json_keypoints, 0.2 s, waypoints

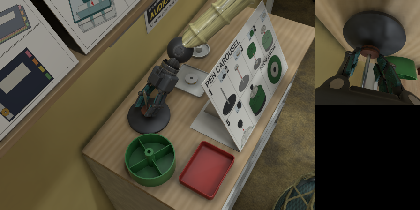R 806 202 63, 20 70 -68, -96 27 0, 47. Camera 343 684 1001, 38 -44 -81, -83 -55 -9
{"arm": {"points": [782.8, 117.3, 145.0, 838.6, 192.6, 63.0, 773.9, 210.7, 63.0]}}

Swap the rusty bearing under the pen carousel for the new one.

{"arm": {"points": [781.8, 117.2, 191.7, 832.7, 194.0, 109.8, 778.4, 209.1, 109.7]}}
